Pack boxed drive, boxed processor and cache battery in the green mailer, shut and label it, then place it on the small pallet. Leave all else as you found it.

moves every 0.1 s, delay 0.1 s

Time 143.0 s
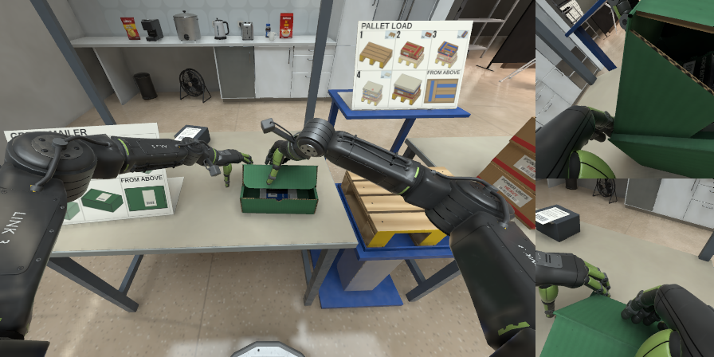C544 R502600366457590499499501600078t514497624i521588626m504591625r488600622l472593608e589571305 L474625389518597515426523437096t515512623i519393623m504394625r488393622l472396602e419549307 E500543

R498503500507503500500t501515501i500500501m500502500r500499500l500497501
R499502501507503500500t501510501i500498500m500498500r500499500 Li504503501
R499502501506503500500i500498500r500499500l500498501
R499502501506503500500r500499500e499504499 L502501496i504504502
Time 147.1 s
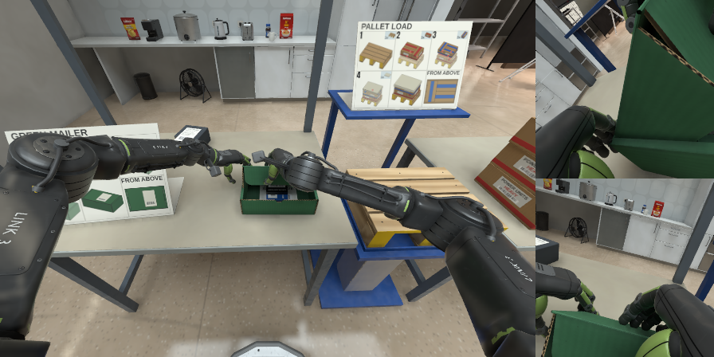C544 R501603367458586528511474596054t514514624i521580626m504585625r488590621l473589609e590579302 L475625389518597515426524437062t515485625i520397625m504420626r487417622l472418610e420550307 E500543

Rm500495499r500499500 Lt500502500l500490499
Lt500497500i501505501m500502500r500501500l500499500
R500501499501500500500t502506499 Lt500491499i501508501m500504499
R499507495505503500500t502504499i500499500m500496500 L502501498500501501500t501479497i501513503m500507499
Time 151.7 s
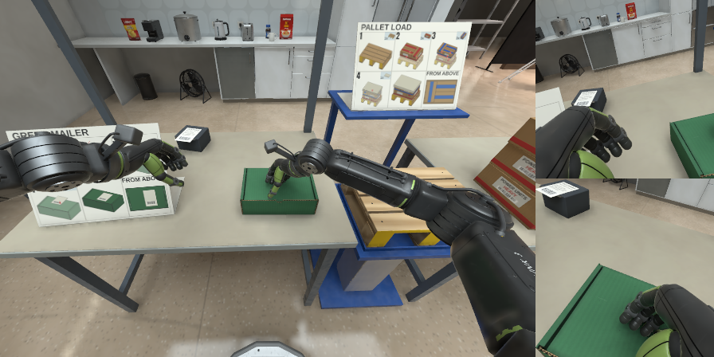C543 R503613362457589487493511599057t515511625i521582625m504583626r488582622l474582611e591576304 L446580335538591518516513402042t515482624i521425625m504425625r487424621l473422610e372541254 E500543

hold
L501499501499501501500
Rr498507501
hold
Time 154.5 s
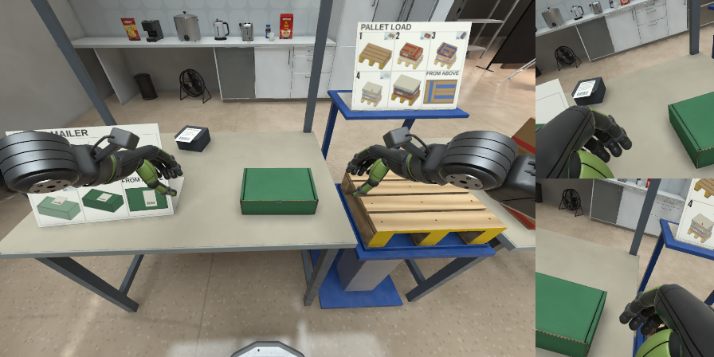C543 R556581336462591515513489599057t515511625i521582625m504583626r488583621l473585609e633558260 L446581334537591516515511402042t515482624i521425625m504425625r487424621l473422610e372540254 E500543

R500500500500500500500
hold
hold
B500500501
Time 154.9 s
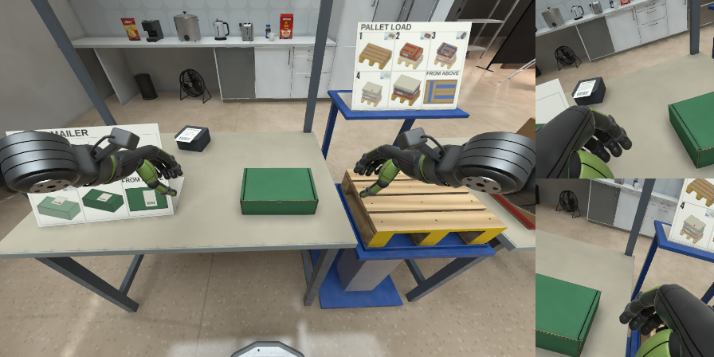C543 R557581335462591515513489599057t515511625i521582625m504583626r488583621l473585609e633558259 L446581334537592516515511402042t515482624i521425625m504425625r487424621l473422610e372540253 E500543

B503500506
B508501517
B513502530
B517503541
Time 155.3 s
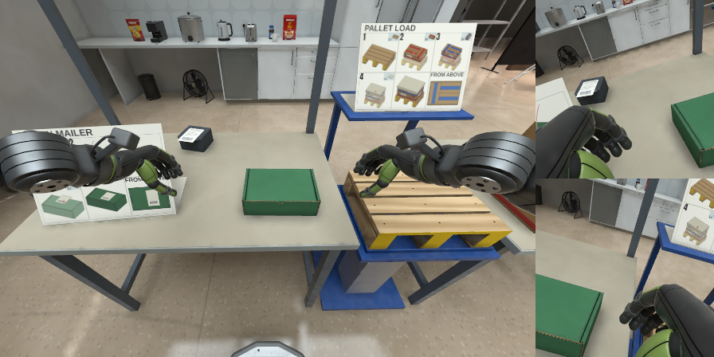C543 R557581335462591515513489599057t515511625i521582625m504583626r488583621l473585609e632558263 L446580335537592516515511402042t515482624i521425625m504425625r487424621l473422610e371540253 E500543

B522504551
B526506560
B529506567
B530506572
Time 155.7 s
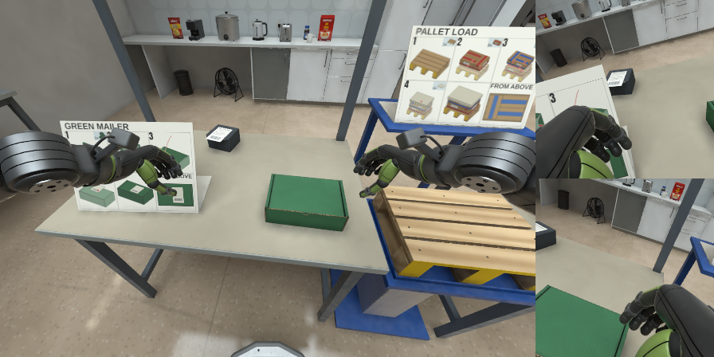C543 R557581335462591515513489599057t515511625i521582625m504583626r488583621l473585609e631558265 L446581334537592516515511402042t515482624i521425625m504425625r487424621l473422610e371540252 E500543

B532507575
B532507576
B532507575
B530507572
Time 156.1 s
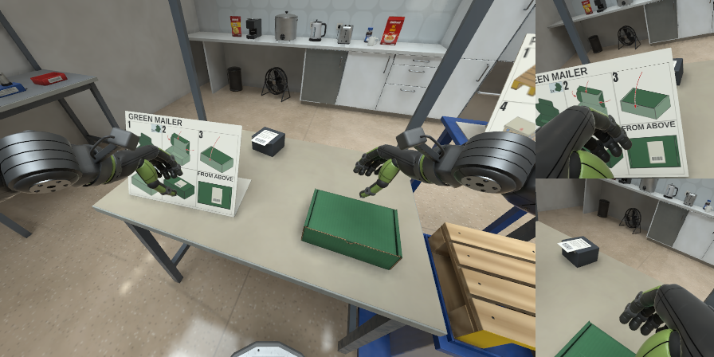C544 R557581335462591515512489599057t515511625i521582625m504583626r488583621l473585609e631558265 L446581334537592516515511402042t515482624i521425625m504425625r487424621l473422610e371540251 E500543

B528506566
B525505559
B522504551
B518503541
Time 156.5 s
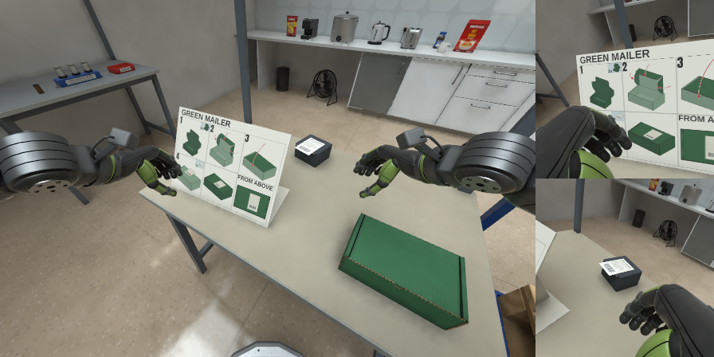C544 R557581335462591515512489599057t515511625i521582625m504583626r488583621l473585609e632558262 L446581334537591516515511402042t515482624i521425625m504425625r487424621l473422610e371540251 E500543

B513502530
B507501518
hold
R501498497
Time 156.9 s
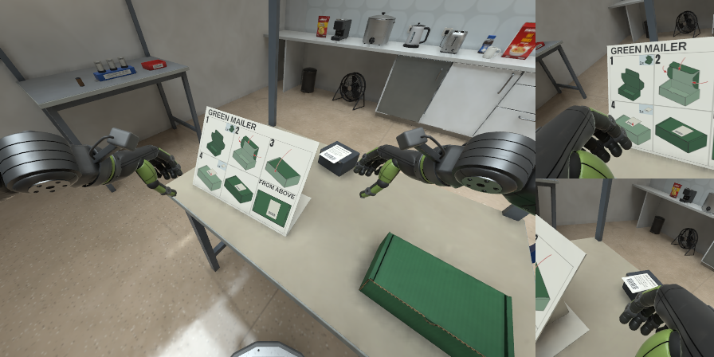C544 R557581335462591515512489599057t515511625i521582625m504583626r488583621l473585609e633558258 L446581334537591516515511402042t515482624i521425625m504425625r487424621l473422610e372540252 E500543

hold
hold
hold
hold
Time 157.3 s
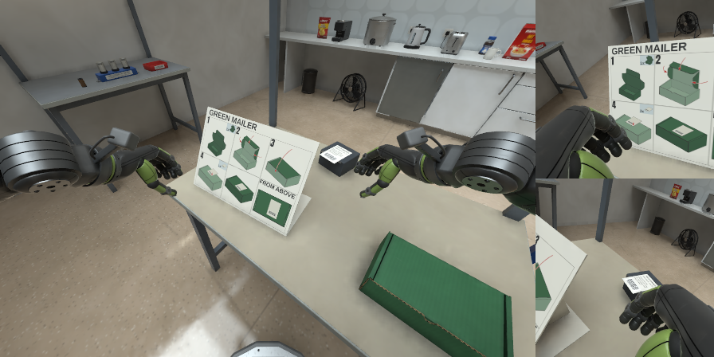C543 R557581335462591515513489599057t515511625i521582625m504583626r488583621l473585609e633558260 L446581334537592516515511402042t515482624i521425625m504425625r487424621l473422610e372540254 E500543

hold
hold
Ri500501501
Rt500496500i500505501m500502500r500497500
Rt500489500i501510501m500509500r500480493l501489501
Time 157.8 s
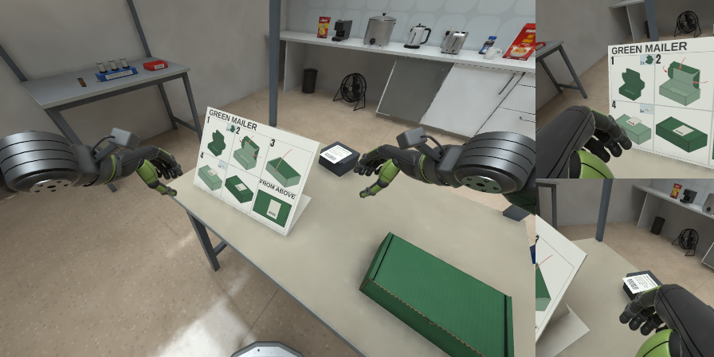C543 R557581335462591515513489599059t515510625i521584626m504583626r488583621l473585609e633558259 L446581334537592516515511402042t515482624i521425625m504425625r487424621l473422610e372540253 E500543

Rt500482500i502517500m501517501r501463475l505467492
Rt500482499i502517499m502519500r502463453l507455468
Rt500488498i502510498m502514499r502480455l504469454
Ri501505499r501495478l501491465
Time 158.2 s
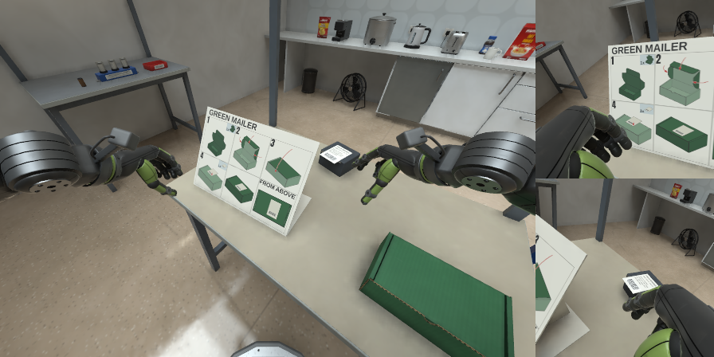C543 R557581335462591515513489599096t515490624i523603625m506604626r490540575l479538577e633558259 L446581334537592516515511402042t515482624i521425625m504425625r487424621l473422610e372540253 E500543

hold
Rr500500498l501500497
R502501504502502500500t500508501i500490501m500491500r500501496l501500497
R509509519509508499500t500516501i500484501m500488500l500500497
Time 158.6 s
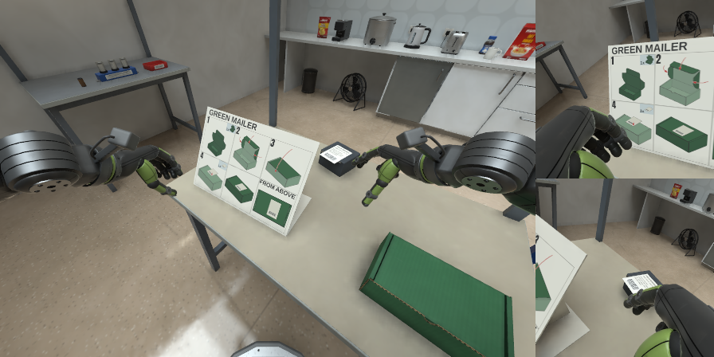C543 R557581336462591517514488598096t515490624i524602625m506604625r490540568l479539562e633559259 L446581334537592516515511402042t515482624i521425625m504425625r487424621l473422610e372540253 E500543

R516516533516514498500t500515501i500486501m500488500
R518519538518516497500t500512500i500488500m500488500
R517519539519516497500t500513500i500488500m500488500
R517520540519516498500t500513500i500489500m500488500
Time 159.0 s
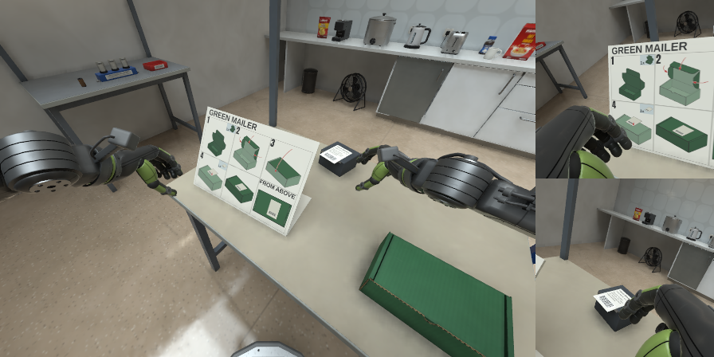C543 R564588353472584546534464587062t515509624i524583625m506587625r490540566l478539560e631565263 L446581334537592516515511402042t515482624i521425625m504425625r487424621l473422610e372540253 E500543

R517520540519517498500t500505500i500495500m500490500
R516520540520517497500t500503500i500497500m500495500e482530523
R515520540520516497500t499500500m500499500
R516519540519516498500t500511499i500493499m500496499r500500498l500500499
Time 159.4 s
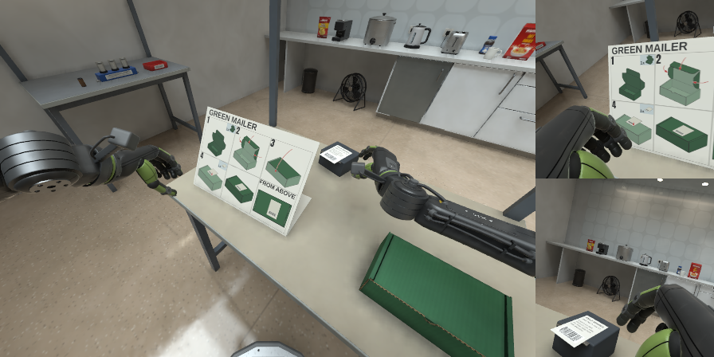C543 R572597373489567573551441562047t515515624i524577626m506578625r490540566l478539560e623578272 L446581334537592516515511402042t515482624i521425625m504425625r487424621l473422610e372540253 E500543

R514517534517515498500t500501500i500499500m500499500r500500499l501500500
R507509518510509498500t500499500m500499500
R502502504r500500501
Rt500499500
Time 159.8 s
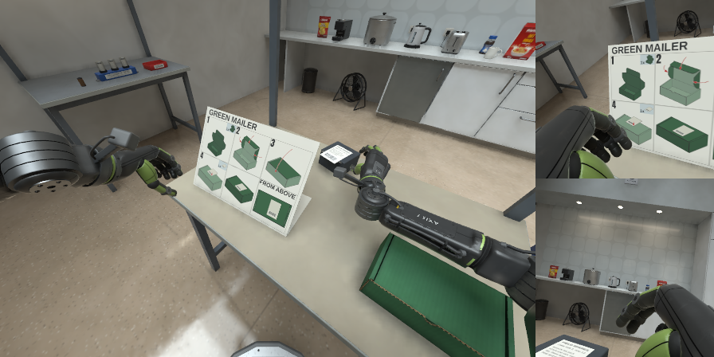C544 R577601383501555583558432545044t515517624i524576625m506576625r490540566l479539560e616587277 L446581334537592516515511402042t515482624i521425625m504425625r487424621l473422610e372540253 E500543

hold
hold
R499513509
R498526519500501500500e484511513
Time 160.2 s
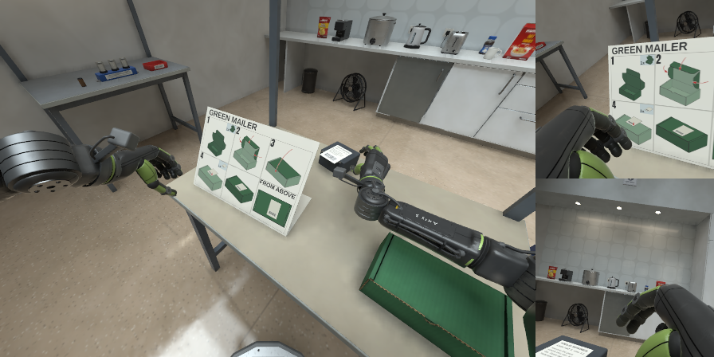C543 R577603385501555583558432545044t515517624i524576625m506576625r490540566l479539560e615588279 L446581334537592516515511402042t515482624i521425625m504425625r487424621l473422610e372540253 E500543

R495529523e479512516
R492523522501501500500e477512516
R488519521e476511517
R486515521
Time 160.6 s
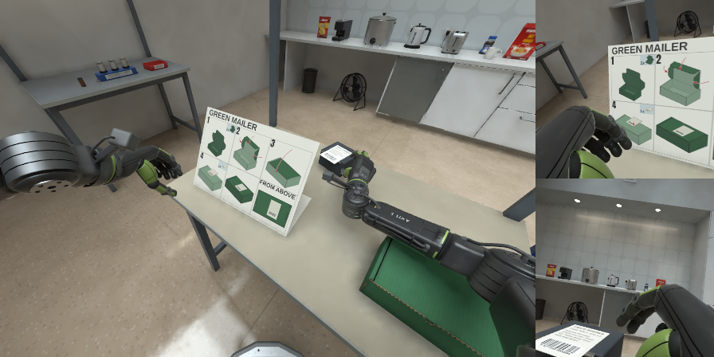C544 R572616396502555584559432543044t515517624i524576625m506576625r490540566l479539560e605593285 L446581334537592516515511402042t515482624i521425625m504425625r487424621l473422610e372540253 E500543

R486509520
R486505519
R488502518
R489502516
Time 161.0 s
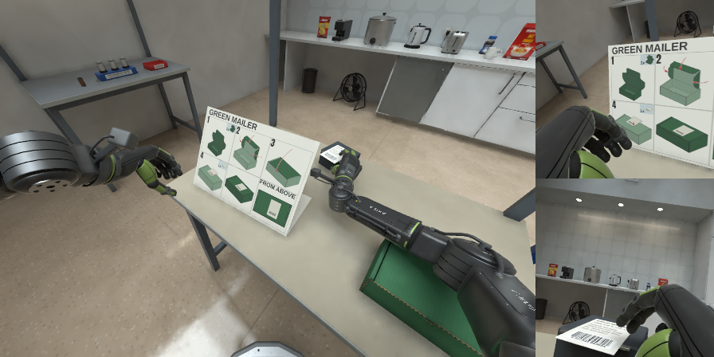C544 R567618404502555584559432543044t515517624i524576625m506576625r490540566l479539560e595595292 L446581334537592516515511402042t515482624i521425625m504425625r487424621l473422610e372540253 E500543

R491501514
R493500512
R497500507
hold
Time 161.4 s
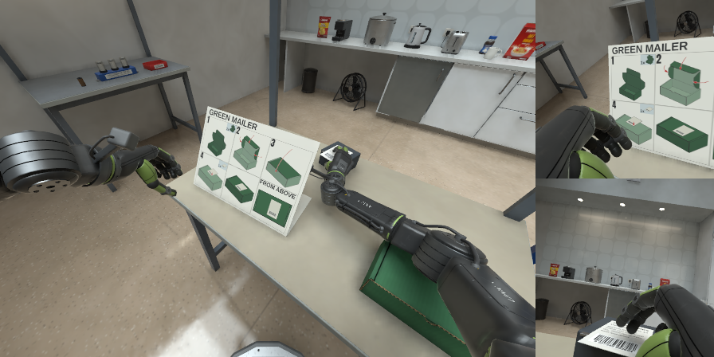C544 R564619409502555584559432543044t515517624i524576625m506576625r490540566l479539560e589595295 L446581334537591516515511402042t515482624i521425625m504425625r487424621l473422610e372540253 E500543

hold
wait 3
R500499498
hold
hold
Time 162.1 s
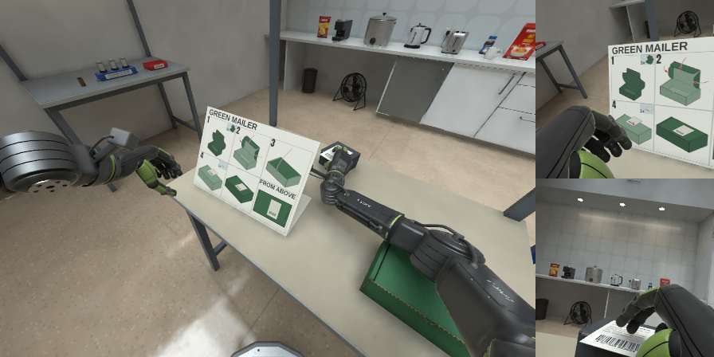C544 R563619409502555584559432543044t515517624i524576625m506576625r490540566l479539560e589595295 L446581334537591516515511402042t515482624i521425625m504425625r487424621l473422610e372540253 E500543

hold
R502498501t500505500i500495500m500495500
R503498502
Rt500505500i500495500m500495500
Rt500504500i500495500m500495500
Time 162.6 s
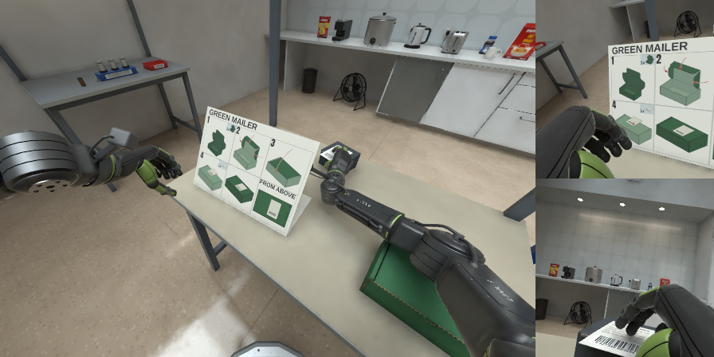C544 R564619410502555584559432543035t515522624i524571626m506571625r490540566l479539560e589595295 L446581334537591516515511402042t515482624i521425625m504425625r487424621l473422610e372540253 E500543

Rt500504500i500495500m500495500
R501499499t500504500i500494500m500495500
Rt500504500i500494500m500495500
Rt500504500i500494500m500501500
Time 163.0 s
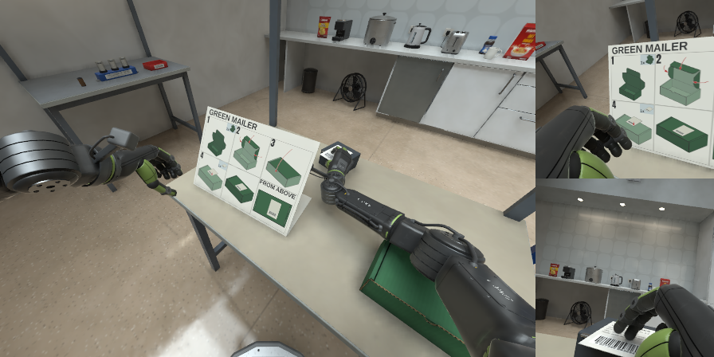C544 R564619410502555584559432543025t515526624i524565626m506567625r490540566l479539560e589595296 L446581334537591516515511402042t515482624i521425625m504425625r487424621l473422610e372540253 E500543

Rt500505500i500494500m500501500
Rt500505500i500494500
Rt500505500i500494500
Rt500505500i500494500
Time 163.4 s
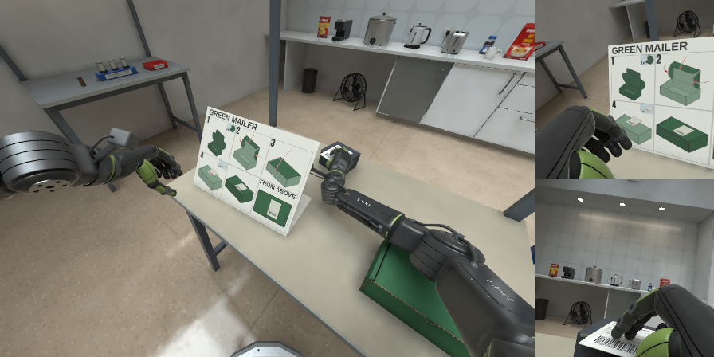C544 R564619410502555584559432543016t515532624i524557626m506568625r490540566l479539560e589595295 L446581334537591516515511402042t515482624i521425625m504425625r487424621l473422610e372540253 E500543

Rt500505500i500494500
Rt500505500i500498499
Rt500503499i499496498m500498499
Rt501506497i498494497m500496498r500500498l500500498
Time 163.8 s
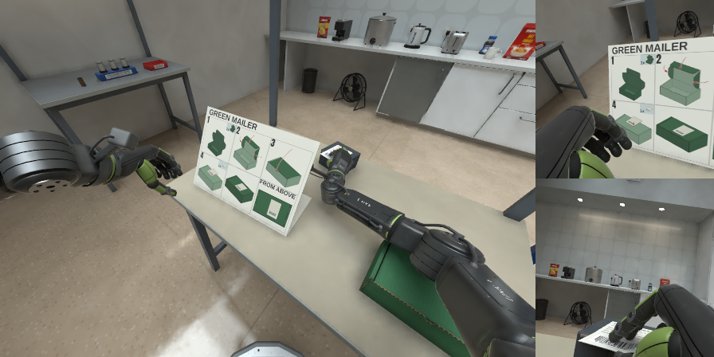C543 R564619410502555584559432543010t515536625i524553627m506568625r490540566l479539560e589595296 L446581334537591516515511402042t515482624i521425625m504425625r487424621l473422610e372540253 E500543

Rt501510496i498494497m500494498r500500497
R501500499499500500500i499495497r500500497l500500497
Rt501507498i499495497r500500497
Ri498494497m500499500r500500497l501501498
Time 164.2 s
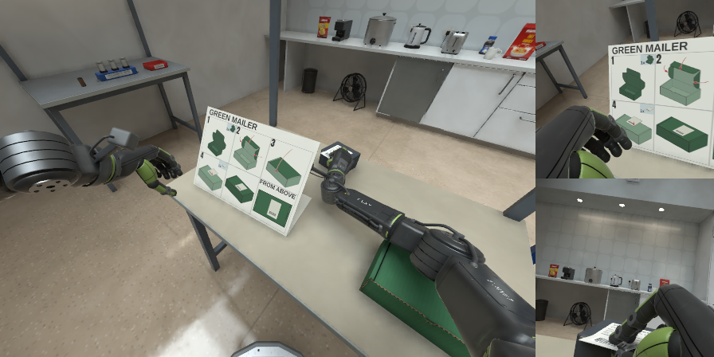C543 R564618410502555584559432543003t516539623i524551626m506562624r490540563l479539557e589595296 L446581334537591516515511402042t515482624i521425625m504425625r487424621l473422610e372540253 E500543

R501500499t500506498i498494497r500500497l501501498
R501496500i499495497r500500497l500501498
R502493500t500505498i499495497l500500498
R502492500t501508498i499495497m500498500r500501497l500500498e503494502
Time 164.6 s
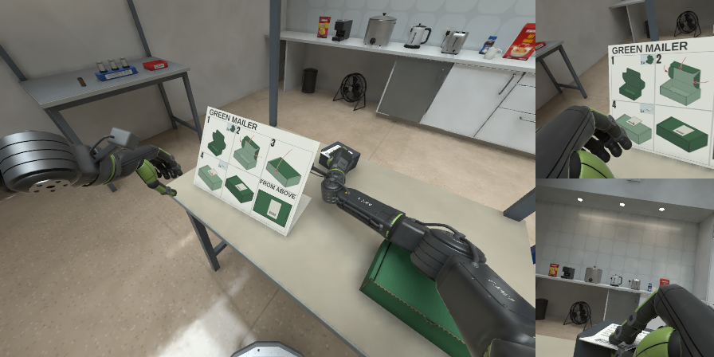C544 R564617410502555583559432543002t515539623i524550625m506562624r490540560l479541554e589594296 L446581334537591516515511402042t515482624i521425625m504425625r487424621l473422610e372540253 E500543

R502490500l500501498
R502489499t501510498l500501498
R502489500t501511497m500499500r500501499
R501489500t501509497
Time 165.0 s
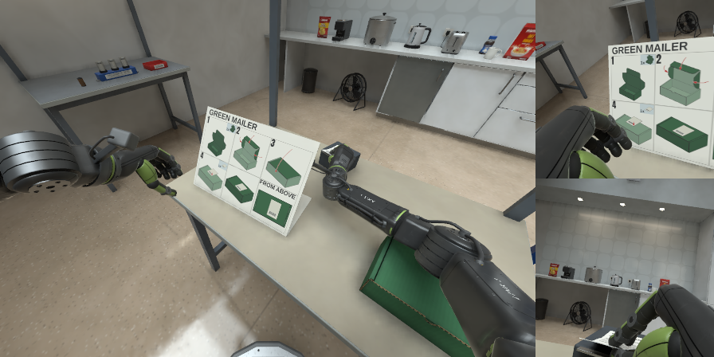C544 R565614410502555583559432544001t515538624i523548625m506560624r490541557l478541552e591592296 L446581334537591516515511402042t515482624i521425625m504425625r487424621l473422610e372540253 E500543

R501491499t501510497i499496499r499501499
Rt501507498r499501499
Rt502504499i500499499
Ri499497499
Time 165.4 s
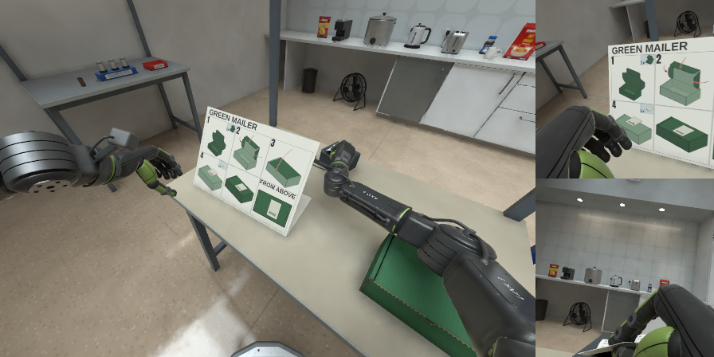C544 R565611410502555583559432544000t514541623i524549625m506560624r490542556l478541551e591592296 L446581334537591516515511402042t515482624i521425625m504425625r487424621l473422610e372540253 E500543

hold
R504496496i498495498
R511492490
R517490485t502504499
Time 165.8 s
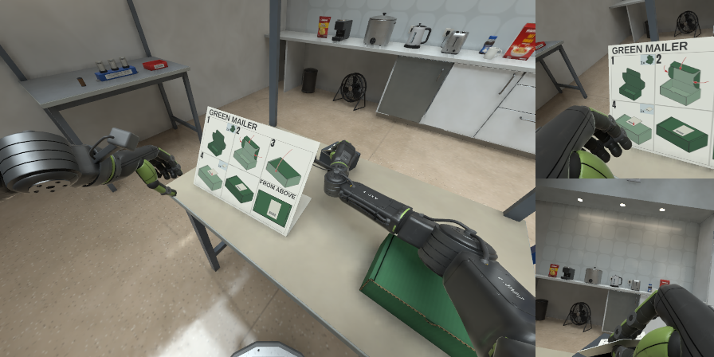C544 R566610409502555583559432544000t514541623i523549625m506560624r490542556l478541551e594591295 L446581334537591516515511402042t515482624i521425625m504425625r487424621l473422610e372540253 E500543

R519489482m500498500
R520488479e526493485
R520488476e527491483
R519486473e527491481
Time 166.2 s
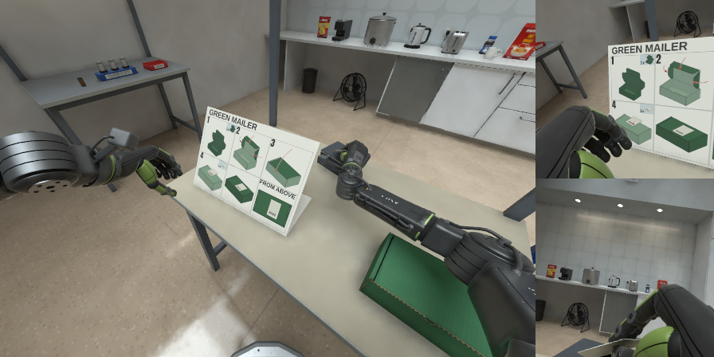C544 R574605401502555583559432544000t514541623i523549625m506559624r490542556l478541551e606588288 L446581334537591516515511402042t515482624i521425625m504425625r487424621l473422610e372540253 E500543

R516483470t502506498m499498498r500501500e526491479
R510480467501499500500t502507498i499495498m499497498e526489477
R504479464501496500500t503508498i499494498
R496482462501492499500
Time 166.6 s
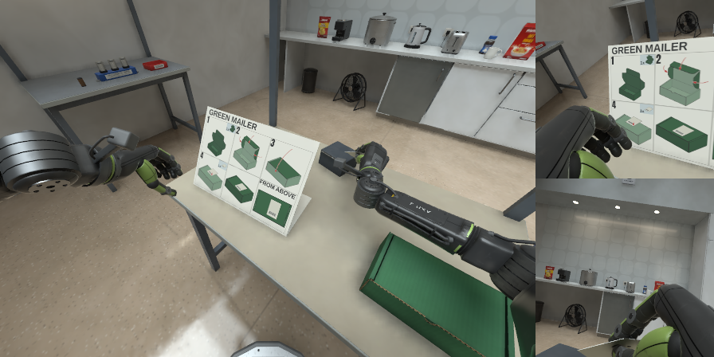C544 R580598388501555584558431544000t514541623i524549625m506559623r490543556l478541551e617584278 L446581334537591516515511402042t515482624i521425625m504425625r487424621l473422610e372540253 E500543

R487483462502488499500
R481485463503484498500i497493497m500497499
R478486464503482498500
R477487464503482498500
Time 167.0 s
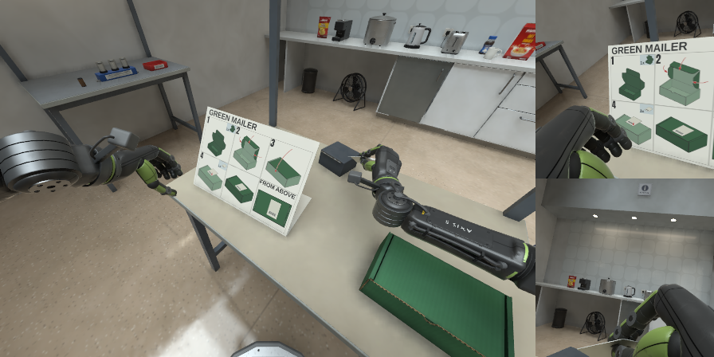C543 R574591371486552584547428552000t515541624i524549625m506559623r490543556l478541551e627578266 L446581334537592516515511402042t515482624i521425625m504425625r487424621l473422610e372540253 E500543

R477487464503482498500e515480476
R477487464503482498500
R478486464503482498500
R483490473502487498500
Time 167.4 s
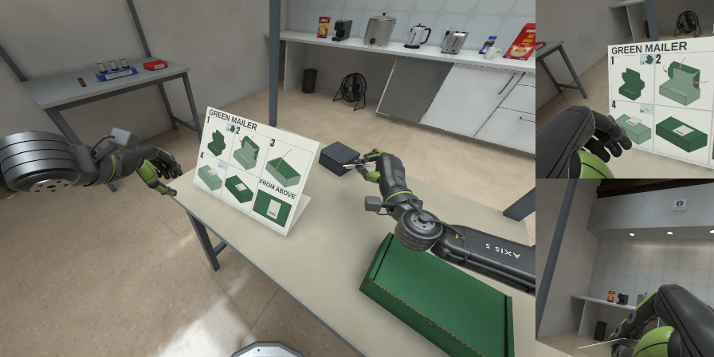C543 R563586355466549580529424559000t515541624i524549625m506558623r490543556l478541551e633570255 L446581334537592516515511402042t515482624i521425625m504425625r487424621l473422610e372540253 E500543

R492495488
R498499498500498500500t502506498
Rt502505498i499494498m500498499
hold
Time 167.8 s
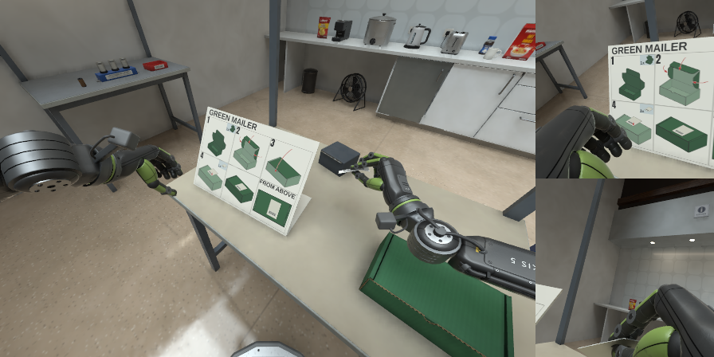C543 R560584350460549578523423560000t514541624i524549625m506558623r490543556l478541551e633569253 L446581334537592516515511402042t515482624i521425625m504425625r487424621l473422610e372540253 E500543

R500499499t502505499
Ri498495498
hold
hold
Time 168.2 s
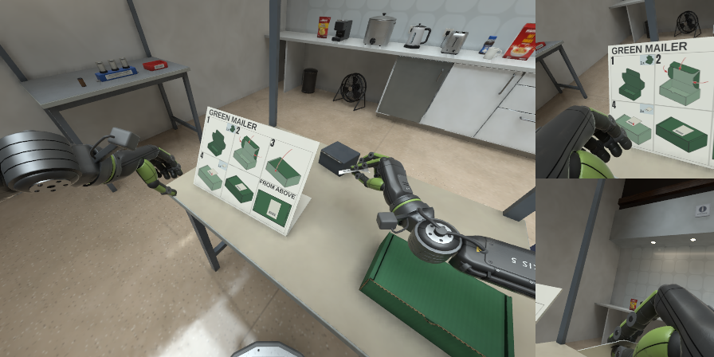C543 R560584350460549578523423560000t515540624i524548625m506558623r490543556l478541551e633568253 L446581334537592516515511402042t515482624i521425625m504425625r487424621l473422610e372540253 E500543

R499498500t503507497i499498499
hold
R500499499
hold
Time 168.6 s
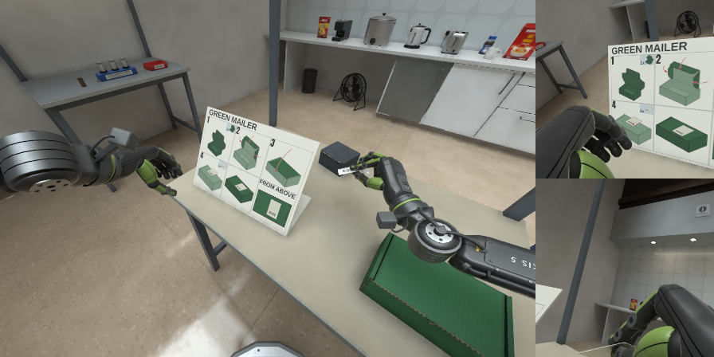C543 R559584351460549578523423560000t514540624i524547625m506558623r490543556l478541551e633569253 L446581334537592516515511402042t515482624i521425625m504425625r487424621l473422610e372540253 E500543

B499500499
B495497491
B489493478
B481489463
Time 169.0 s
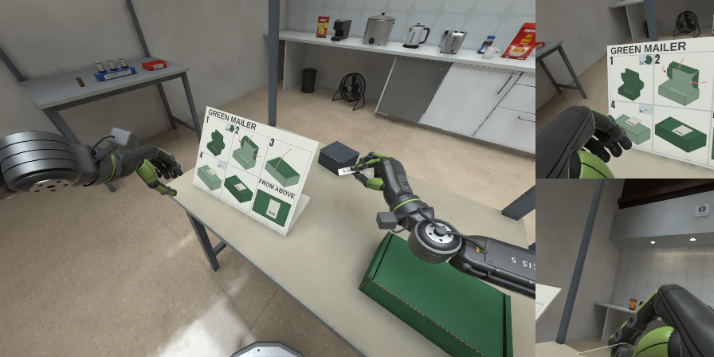C544 R560584350460549577523424560000t514539624i524547624m506558623r490543556l478541551e635568250 L446581334537591516515511402042t515482624i521425625m504425625r487424621l473422610e374540253 E500543

B474486450
B469483440
B466482433
B464481430
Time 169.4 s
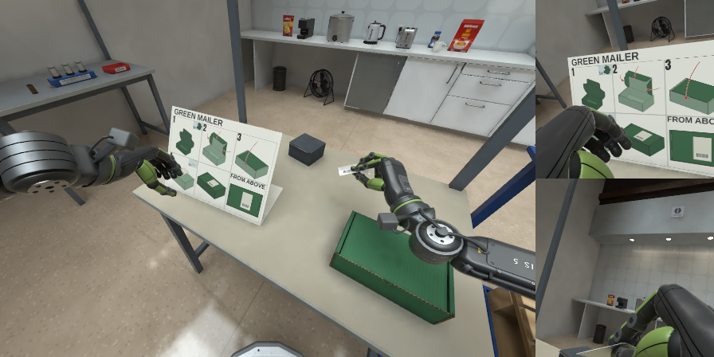C543 R559584350460549578523423560000t514539624i524547624m506558623r490543556l478541551e633568253 L446580334537592516515511402042t515482624i521425625m504425625r487424621l473422610e372540253 E500543

B464481430
B465482433
B469483439
B474485449
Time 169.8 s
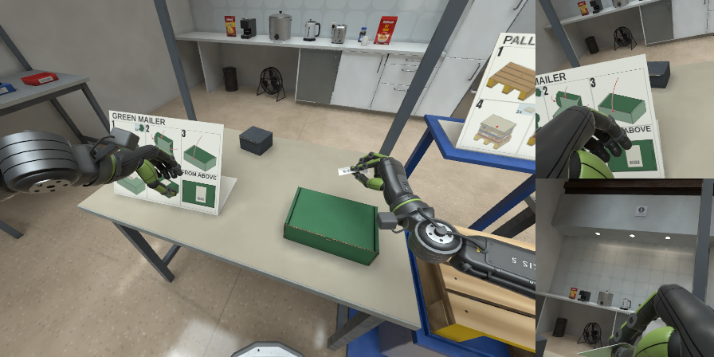C543 R559584350460549578523423560000t514539624i524547624m506558623r490543556l478541551e634569249 L446581334537592516515511402042t515482624i521425625m504425625r487424621l473422610e373540255 E500543

B480489462
B488493476
B495497489
B500499488
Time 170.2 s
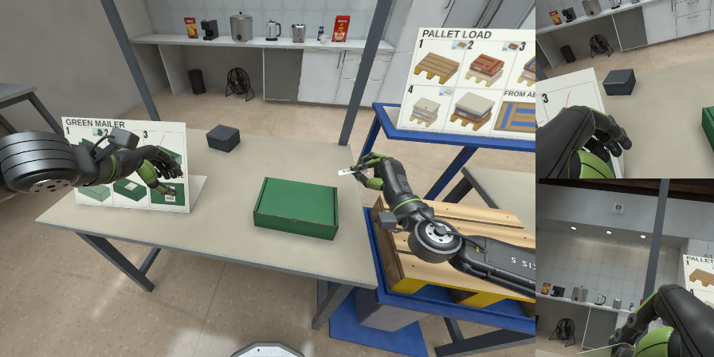C543 R559584351460548578523423560000t514539624i524547624m506558623r490543556l478541551e633569254 L446580335537592516515511402042t515482624i521425625m504425625r487424621l473422610e371541255 E500543

B502499473
B503499455
B503498447
B502497449
